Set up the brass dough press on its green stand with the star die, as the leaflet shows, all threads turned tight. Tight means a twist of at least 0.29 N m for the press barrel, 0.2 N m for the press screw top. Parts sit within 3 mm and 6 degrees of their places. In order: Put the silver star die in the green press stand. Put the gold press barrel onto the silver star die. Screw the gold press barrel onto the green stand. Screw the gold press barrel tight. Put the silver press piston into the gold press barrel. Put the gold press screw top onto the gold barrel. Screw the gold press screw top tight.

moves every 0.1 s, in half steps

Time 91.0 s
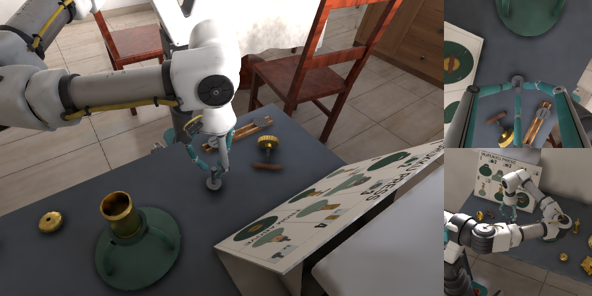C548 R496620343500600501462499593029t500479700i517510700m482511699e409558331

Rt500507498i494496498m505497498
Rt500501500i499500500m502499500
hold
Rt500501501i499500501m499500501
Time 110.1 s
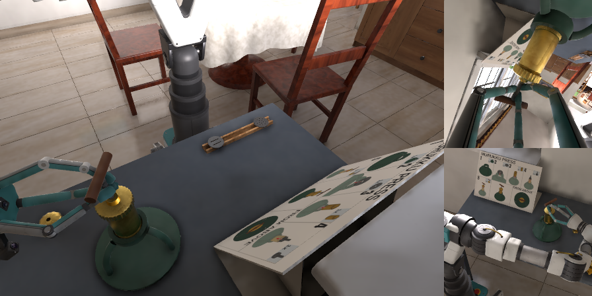C548 R456583304598498522478493597005t500492698i509504700m493505700e354542364

hold
R502496504
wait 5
R499496503t500513495i500502500m498500500
R497498503t500505498i500501500m499500500
R491498504t500499500i500499500
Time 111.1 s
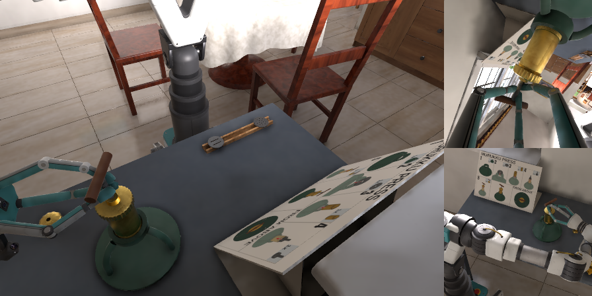C548 R456583304598498522478493597007t500492698i510506700m493507700e354542364

R484496503t500498500i501498500m499499500
R470496501t500498500i502499500m498500500
R457498498i502501500m497501500
R446498496t500498499i504502499m494502500
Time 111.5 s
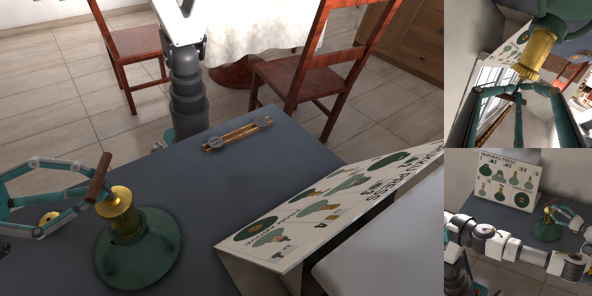C548 R452583304598498522478493597011t500488699i512505700m491507700e353542366

R448496497t500496500
R464496499i502502500
Ri500501500m499500499
Rt500499501
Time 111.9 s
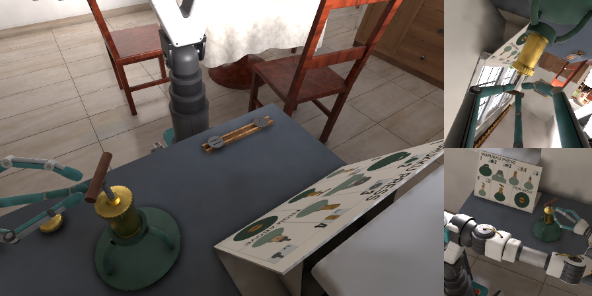C548 R445582303598499522478494597020t500484699i515508700m486509700e352541367

hold
hold
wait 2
R492494497496500520500t500494500i505503500m495502500
R483490488490500540500t500489500i510506500m490505500
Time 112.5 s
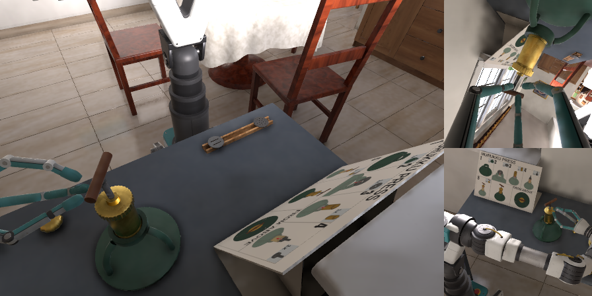C548 R444583303597505522478493597026t500480700i517509700m483510699e352541367

R475482479484498567500t500484500i514508500m486508500
R474476472479498584500t500483500i515509500m485509500
R483470468476500597500t500483500i515509500m485509500
R491466471476502601500t500483500i515509500m485509500
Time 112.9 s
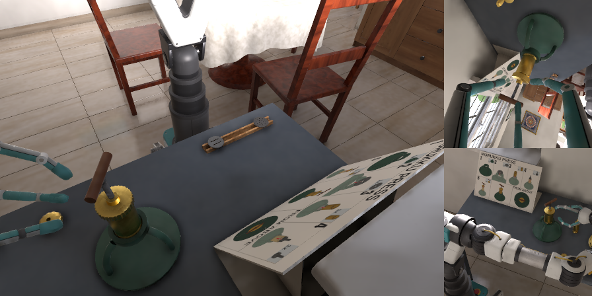C548 R440583299586546521480494598064t500461700i533519700m467519699e350537370

R503462488477502603500t500485500i514508500m486508500
R511458506475502604500i509505500
R521454528475500599500e551456435
R531452539475498595500e565446426
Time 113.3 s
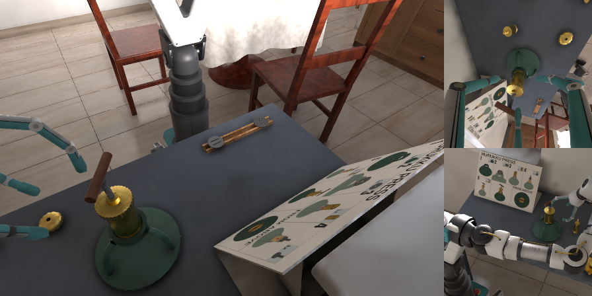C548 R439578299537592509483497599095t500446700i547527700m454527699e356532362

R551458540476490582500e583440418
R571468531480478566500
R585480507486468542500
R585490483494464520500
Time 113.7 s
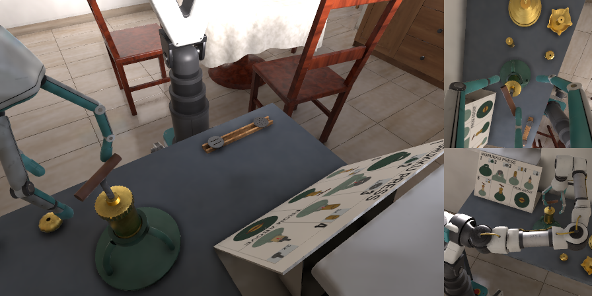C548 R449573302501600500471500596093t500446700i547527700m457527699e371522347

R574498455499456507500m496500501
R558500434500448500500
R533500423499442498500m496498501
R507500424499440498500m498496500
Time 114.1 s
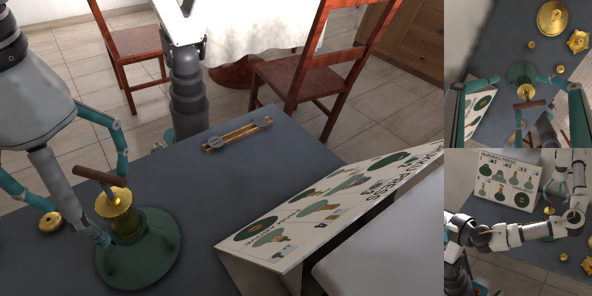C548 R458574290500600501442499582098t500446700i547527700m450530700e385519339

R482498442497438499500
R464498466497438499500m503496500e491500504
R460498499497438499500m506497500
R463498530498440501500m508500500
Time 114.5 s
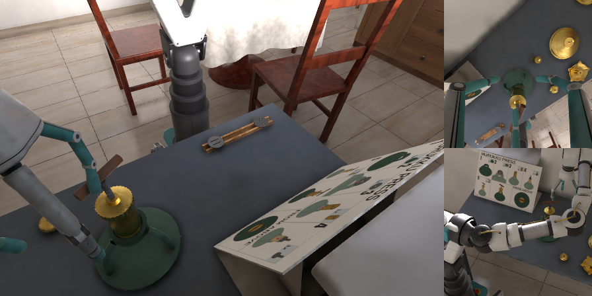C548 R453574284500600500419500558097t500446700i547527700m448523700e385519339

R482500557498438501500
R506500574500438500500m503505500
R538498577500438500500m500506500
R564498572500438500500m496507500
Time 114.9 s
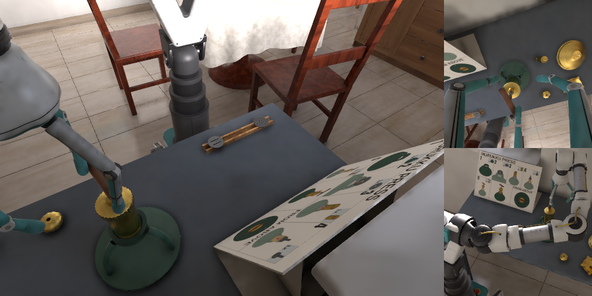C548 R454574296500600500402500520091t500446700i547527700m460526699e380521341

R586498553500438500500m494505500
R596498531500440500500m492502500e557486472
R591498502500440500500m493499500
R578496478500440500500m496496500
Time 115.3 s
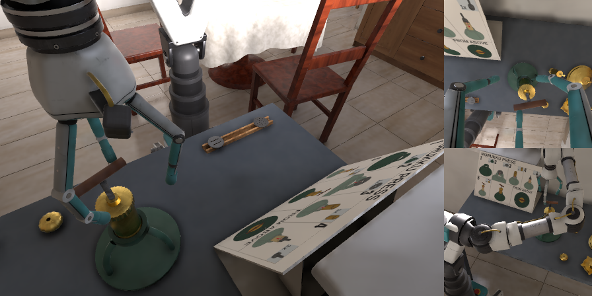C548 R470574300500600500402500482099t500446700i547527700m450532699e389518337

R551500461500440500500m500495500
R523500454499440498500m503494500
R488498464499440498500m506496501
R462498480499438498500m508498501
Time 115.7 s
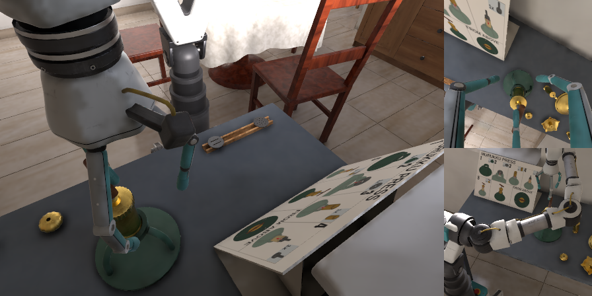C548 R473574293500600501415500448097t500446700i547527700m449523699e396518334

R444498508499438498500m508501501
R437500535499438498500m505504500
R445500567500438500500m501505500
R461500588500438500500m496507500
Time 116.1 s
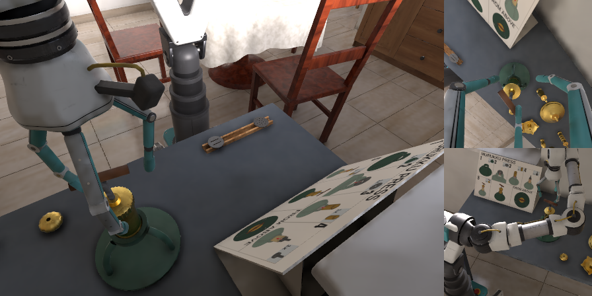C548 R463574299500600500440500420090t500446700i547527700m461526699e387520338

R490500599500438500500m493505500
R515498599500440500500m492502500
R541498585501440502500m493499500e506494495
R555496563501440502500m496496500
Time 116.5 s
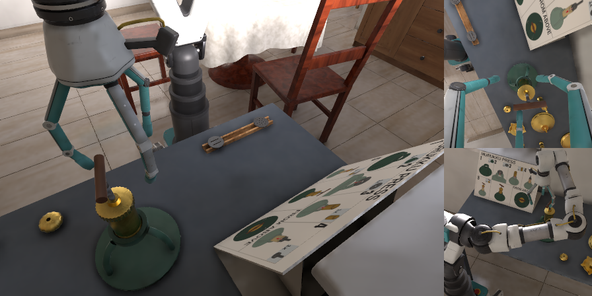C548 R465574313500600499470499405098t500446700i547527700m451533699e382521340

R561498532503440501500m499494500
R554496504502440499500m503494500
R532496479502438499500m506495500
R508498461500438500500m508498501
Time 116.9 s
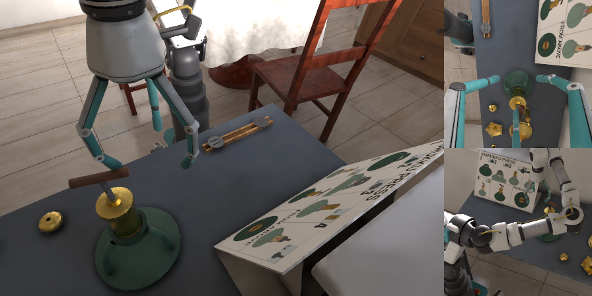C548 R474574316500600500507500400097t500446700i547527700m448524699e390520336

R475500454500438500500m507501501
R449500460499440498500m505504501
R434500475499450498500m502505500e444510528
R433500489499460498500m498506500
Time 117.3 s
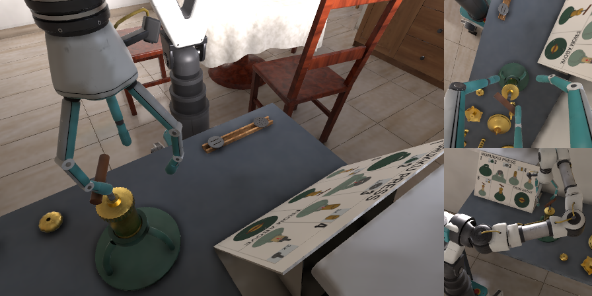C548 R467574308500600500541500409090t500446700i547527700m460524700e386522338

R443500500500468500500m495505500
R453500502500472500500m493503500
R466498489501482502500m492501500
R477496478m493499500
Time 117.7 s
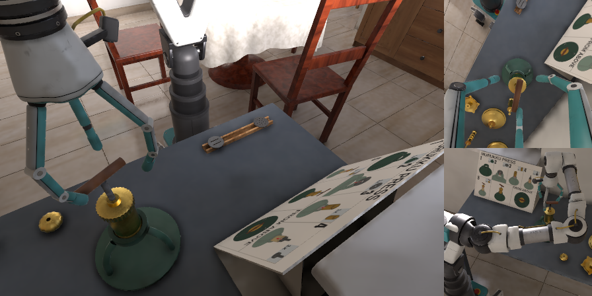C548 R458575307501600500557500418095t500446700i547527700m456530700e379523342

R487496482
R496498491m498498500
R500498500498500501500m501499500
Rm502499500
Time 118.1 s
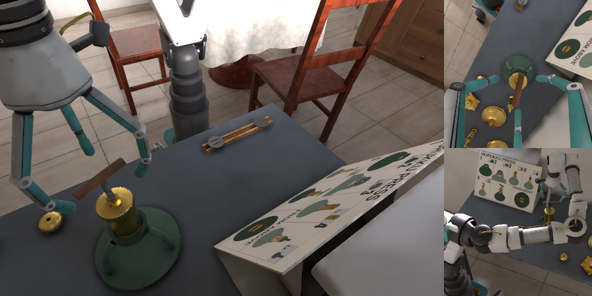C548 R456575304500600501557500418097t500446700i547527700m451528700e379523342

hold
hold
hold
R501516502t500505500i496498500m504498500
R502534499
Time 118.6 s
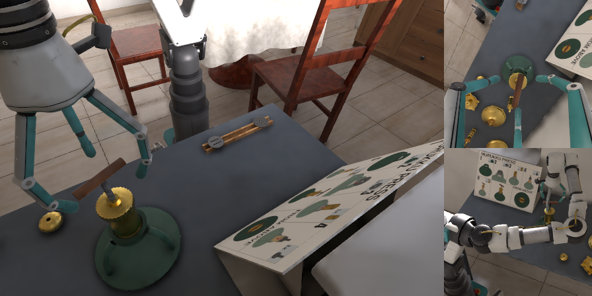C548 R456576304500600500558500418091t500449700i545526700m455526700e379523342

R501552497t500505500i496498500m504498500
R500558496t500505500i496498500m504498500
R499558498t500505500i496498500m504498500
R498558501t500505500i496498500m504497500
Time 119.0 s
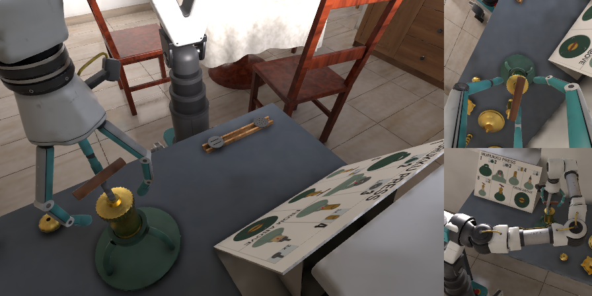C548 R456586303500600500557500418080t500455700i540523700m459524700e378527342

R499552503t500505500i496498500m504497500
R501544502t500505500i496497500m504497500
R502526504t500505500i496497500m505498500
Rt500505500i496497500m505498500
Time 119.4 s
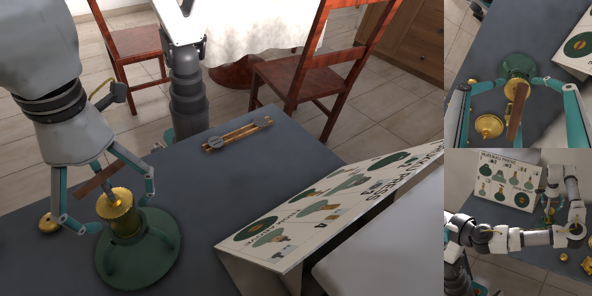C548 R456594303500600500557500418068t500461700i536520700m464521700e377529342

Rt500505500i495498500m505498500
Rt500506500i495498500m504497500
Rt500506500i495498500m504497500
Rt500500499i495497500m504497500
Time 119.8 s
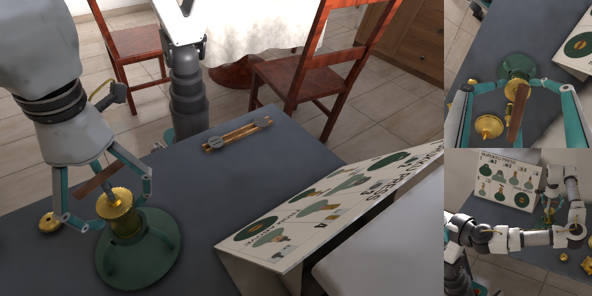C548 R456594304500600500557500418058t500465700i530518700m469518700e377530343

Ri495497500m505497500
Ri500499500m505497500
Rt500504500i496498499m503499499
R501498502500506500500t500510498i490495497m509496497
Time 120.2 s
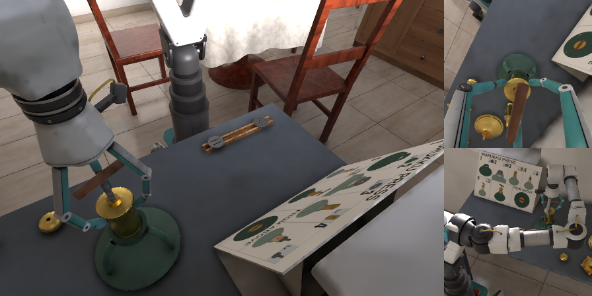C548 R456594303500600500557500418055t500464699i529517700m472516700e377530343

R502498504500538500500t500515497i482490495m516492495
R501498502500576500500t500515497i481489495m517490495e498498501
R501496502500604500500
R503496501500614500500
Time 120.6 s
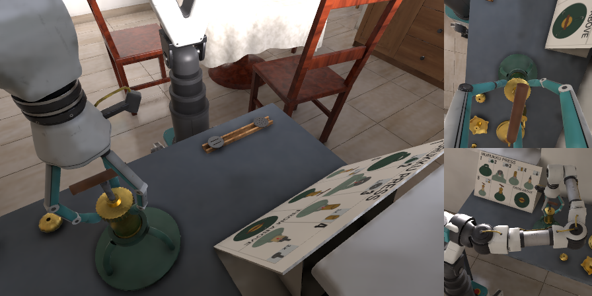C548 R456594303500600500524500403053t500466699i528516699m473516699e377529343

R503496503500618500500i482490495
R503496503500618500500e498498501
R503496503500618500500
R503496503500614500500
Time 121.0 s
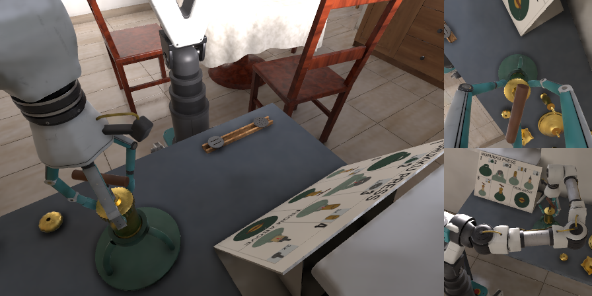C548 R456594303500600501447500415053t500466699i527517699m471515699e377529343

R503496503500598500500
R503496503498580501500i484488495m518490495
R503496501498568501500
R503496501500564500500e495494504
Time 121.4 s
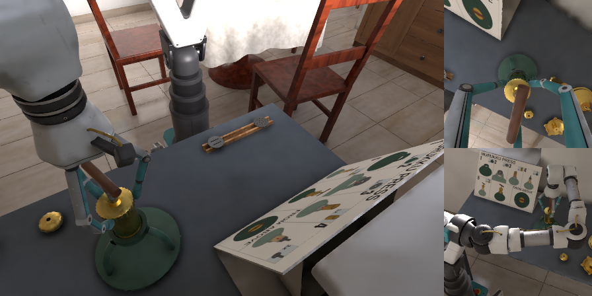C548 R456594304500600500413500451053t500466699i527517699m471516699e377529342

R503496501500564500500
R503496501500564500500
R504496500498562501500
R504496500499562498500
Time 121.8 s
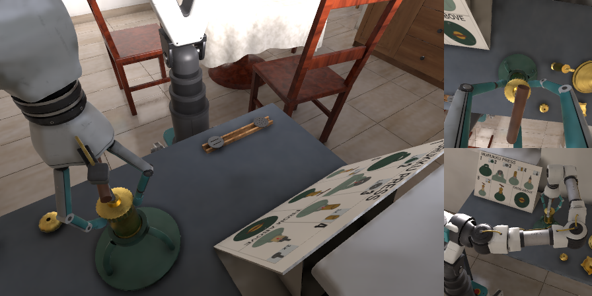C548 R456594304500600501401500483053t500466699i527517699m471516699e377528343

R503496501499562498500
R503496501500560500500
R504496500498548501500
R502498504500486500500m516485495
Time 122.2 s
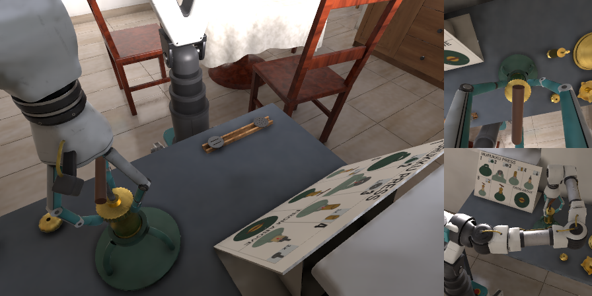C548 R456594303500600500402500519053t500467699i529514699m474521699e377529343

Ri481493495m515482495
hold
hold
Ri485491496m518486495
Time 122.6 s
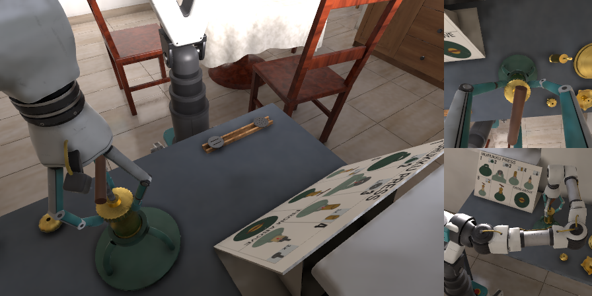C548 R456594303500600500400500506053t500467699i526516699m470517699e376529343

R501498506500504500500
R501498506500518500500
R502496505500532500500
R502496505500542500500
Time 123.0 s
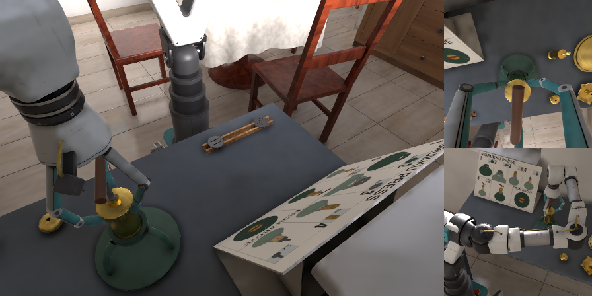C548 R456594303500600501402500519053t500467699i528514699m472520699e376529343

R502498505500540500500i482494496m516482495
R502498504500528500500i481496496m515480495
hold
Ri480498496m513479495
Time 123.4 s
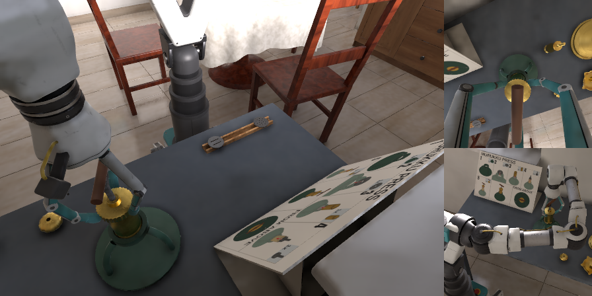C548 R456594304501600501406500533053t500467699i528514699m473520699e376529343

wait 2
Rt500508499i488499498m509489498
Rt500501500i498499500m502498500
Rt500499500i501500500m499500500
Rt500498500i501500500m499500500
Rt500498500i501501500m498500500
Rt500497500i502501500m498501500
Rt500493500i508505500m493503500
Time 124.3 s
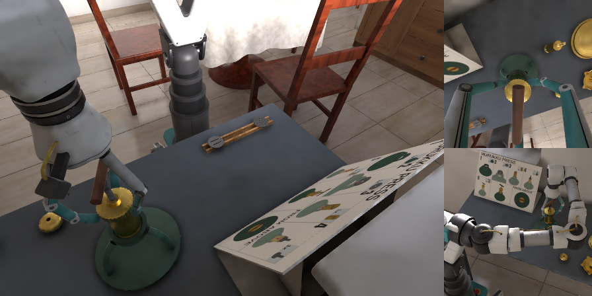C548 R456594304501600501406500534059t500464699i531516700m470521700e376529343

Rt500488500i511508500m489504500
Rt500484501i514510500m485506500
Rt500486501i512508500m487505500
Rt500492500
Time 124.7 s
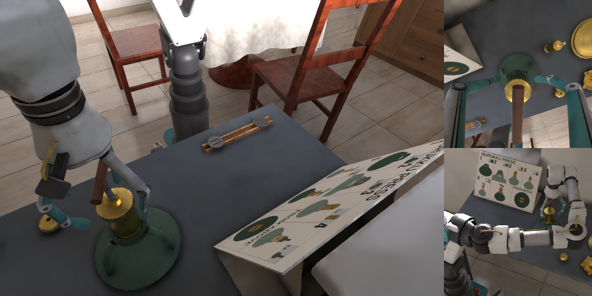C548 R456594304501600501406500534088t500449700i544525700m457526700e376529343

Rm496501500
R502492504
R502482504
R502464504
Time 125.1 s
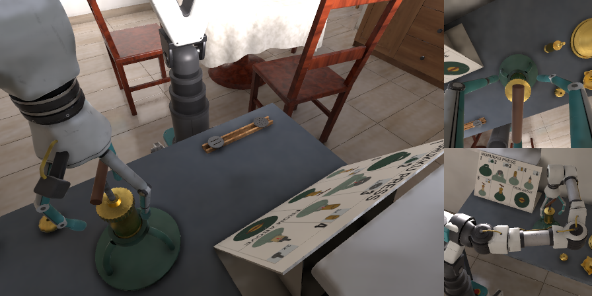C548 R456594304501600501406500534099t500444699i549528700m452528700e376529343

R501444502e501478502
R501424502e504472500
R502402504
R502388508
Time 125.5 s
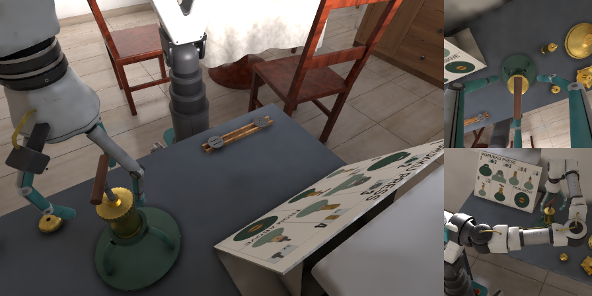C548 R456582304501600500406501534099t500444699i549528700m452528700e377525343

R499380518
R492390539
R484414571
R480442591
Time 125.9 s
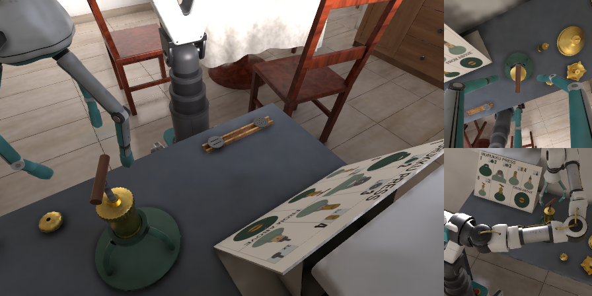C548 R455563309501600500406501534099t500444699i549528700m452528700e377519343

R479464593
R482476576
R490486546
hold
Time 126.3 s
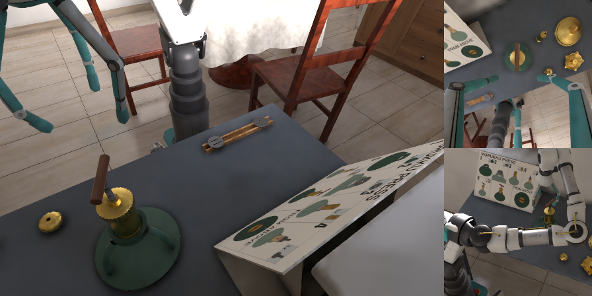C548 R452558322501600500406501534099t500444699i549528700m452528700e373519347

hold
hold
hold
hold
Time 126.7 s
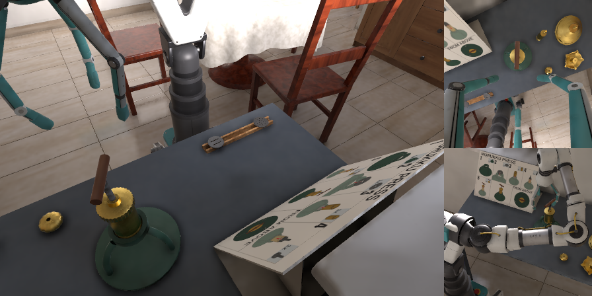C548 R452558323501600500406500534099t500444699i549528700m452528700e373519347

hold
hold
hold
hold
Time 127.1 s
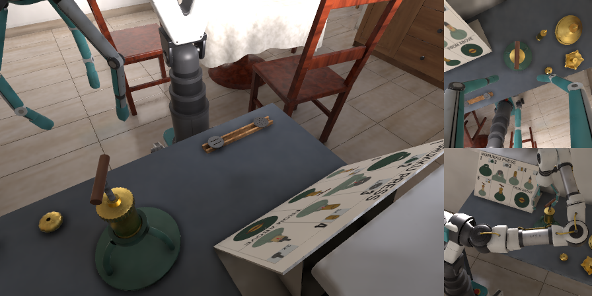C548 R452558323501600501406500534099t500444699i549528700m452528700e373519347

hold
hold
hold
hold
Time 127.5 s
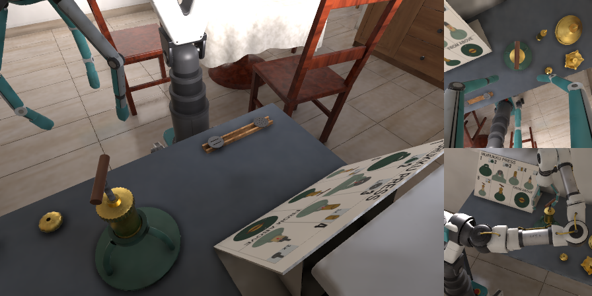C548 R452558323501600501406500534099t500444699i549528700m452528700e373519347

done
